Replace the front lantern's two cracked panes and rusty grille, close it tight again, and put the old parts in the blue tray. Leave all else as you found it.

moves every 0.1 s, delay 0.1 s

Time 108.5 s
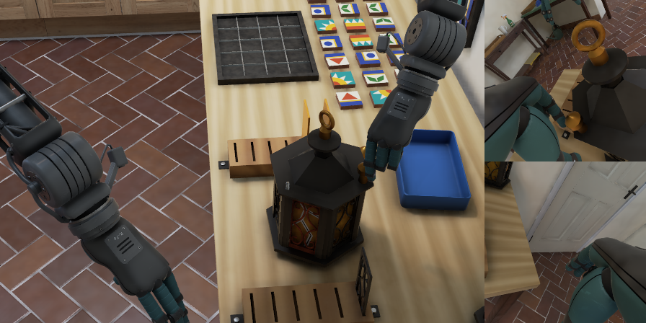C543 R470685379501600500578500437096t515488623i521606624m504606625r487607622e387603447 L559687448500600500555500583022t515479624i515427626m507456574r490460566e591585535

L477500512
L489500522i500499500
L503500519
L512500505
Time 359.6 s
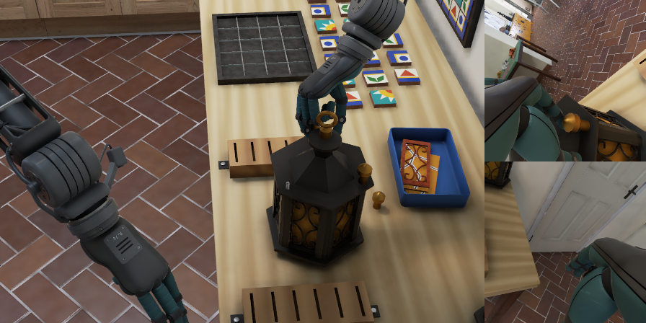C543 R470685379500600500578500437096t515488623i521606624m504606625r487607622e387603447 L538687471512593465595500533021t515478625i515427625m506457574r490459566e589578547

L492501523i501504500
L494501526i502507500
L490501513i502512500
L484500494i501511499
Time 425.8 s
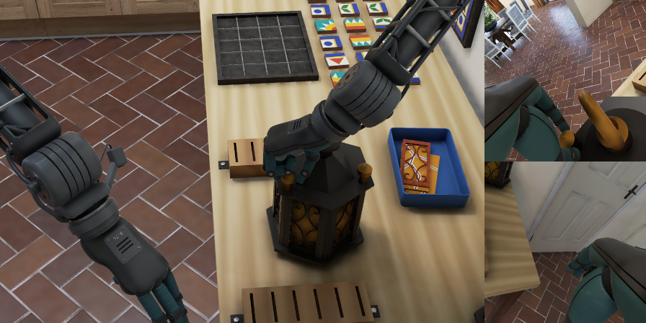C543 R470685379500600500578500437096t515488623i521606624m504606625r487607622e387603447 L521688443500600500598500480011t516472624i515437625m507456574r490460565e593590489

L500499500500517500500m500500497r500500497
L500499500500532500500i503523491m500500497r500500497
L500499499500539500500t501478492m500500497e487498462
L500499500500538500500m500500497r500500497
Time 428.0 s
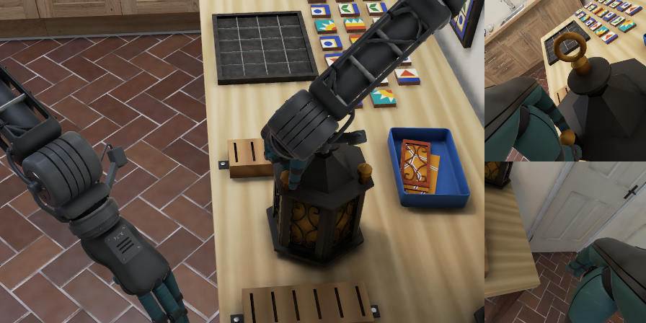C543 R470685379500600500578500437096t515488623i521606624m504606625r487607622e387603447 L521687443500600500518500402011t519471624i515436625m507455563r489457555e580590462

Lt498494499i501506499
Lt500501500i500499500
L499498500t500503500i500497500
L500493500t499505500i500495500
L500487500t498517500i500482500m500502503r501502504
L501481500500497500500t497519500i500481500m499500506r501501505
L501476500500493500500t497514500m499500506r500500506
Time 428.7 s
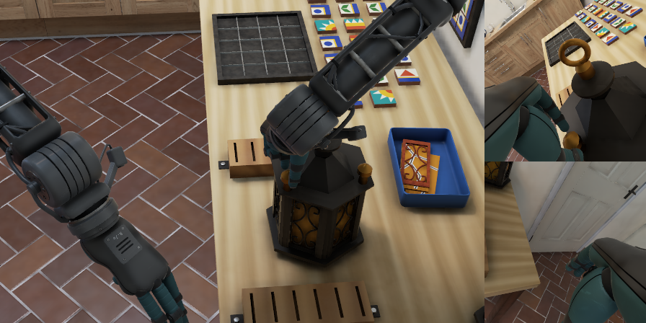C543 R470685379500600500578500437096t515488623i521606624m504606625r487607622e387603447 L521685443500600500518500402021t518478624i515429625m507455564r489457556e581589462

L501477501501488500500m500500506r500501506
L500479501501484500500t499501500m500501505
L501481501500482500500m500501504r500502504
L502481502500481500500
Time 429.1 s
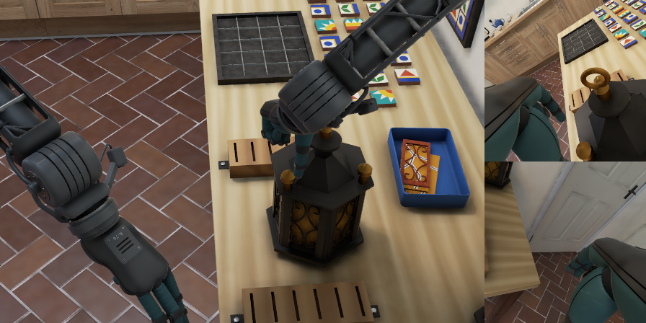C543 R470685379500600500578500437096t515488623i521606624m504606625r487607622e387603447 L521674443500600500537500407041t515492624i515415625m506456573r490459564e588585468

L502481503500481500500
L502482504500481500500
L503482506500481500500
L504483508500481501500
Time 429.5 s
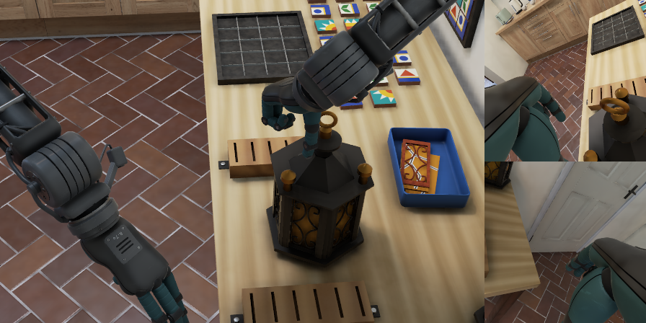C543 R470685379500600500578500437096t515488623i521606624m504606625r487607622e387603447 L521666444500600500559500420041t515492624i515415625m506457574r490460566e594583475

L505484509500481501500
L506486511500482500500
L507488512500482500500
L508490514500481500500
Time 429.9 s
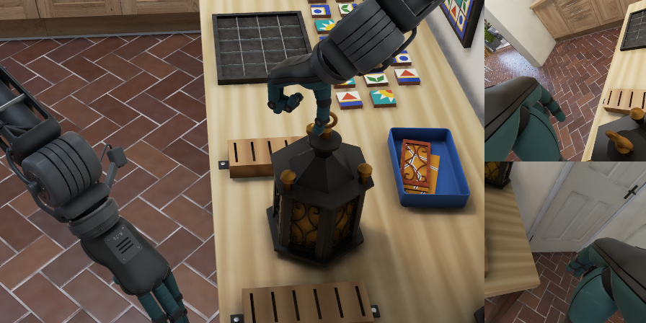C543 R470685379500600500578500437096t515488623i521606624m504606625r487607622e387603447 L524659449500600500582500442041t515492624i515415625m506457574r490460566e601578491

L509493516500481501500
L509495517500482501500
L510498517500482500500e506487536
L510500517500481500500
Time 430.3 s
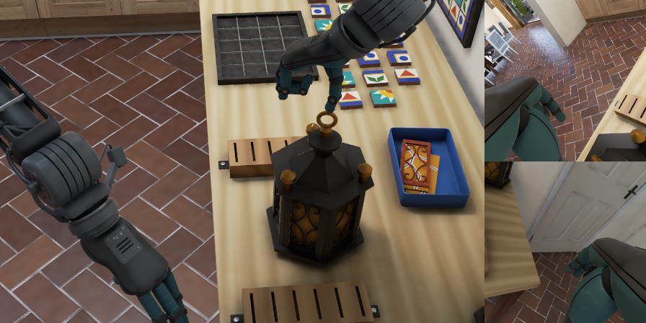C543 R470685379500600500578500437096t515488623i521606624m504606625r487607622e387603447 L527656455500600500593500464041t515492624i515415625m506457574r490460566e603575504

L510502516500481500500
L509503517500482500500
L509504516500482500500
L510505517500481500500
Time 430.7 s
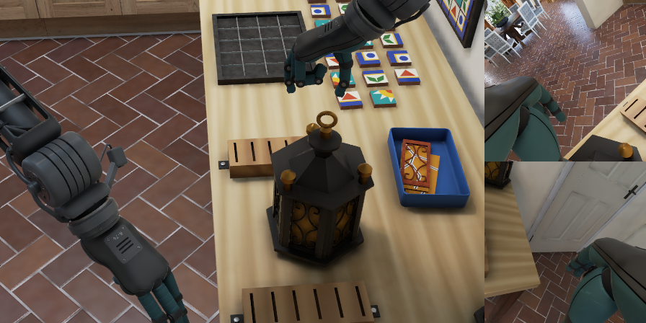C543 R470685379500600500578500437096t515488623i521606624m504606625r487607622e387603447 L532657463500600500600500495041t515492624i515415625m506457574r490460566e603569524

L511505516500481500500
L511505516500481500500
L511505515500482501500
L511505515500482500500
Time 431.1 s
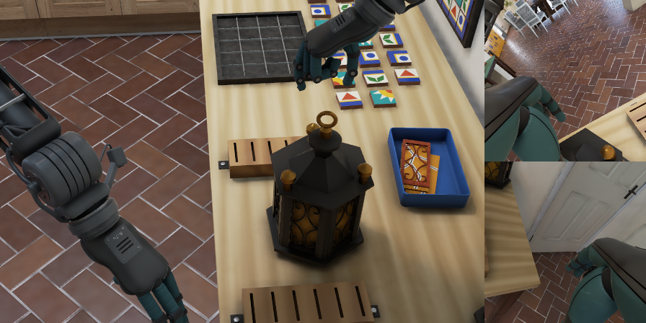C543 R470685379500600500578500437096t515488623i521606624m504606625r487607622e387603447 L536659470500600500597500524041t515492624i515415625m506457574r490460566e600563538

L512505515500481500500
L512505515499481500500
L513505514500482500500
L513505513500482500500
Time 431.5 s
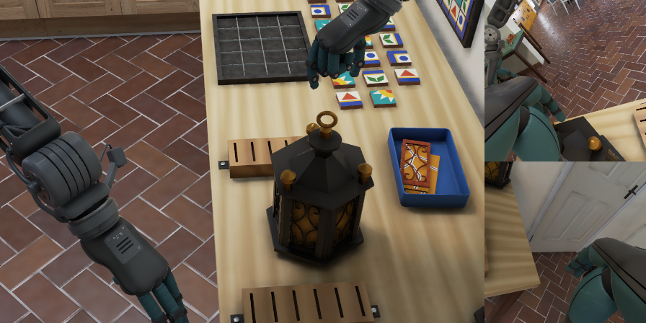C543 R470685379500600500578500437096t515488623i521606624m504606625r487607622e387603447 L541661476500600500587500550041t515492624i515415625m506457574r490460566e596556548

L514505513500481500500
L514505514500481500500
L515504512500481500500
L515504511500482500500
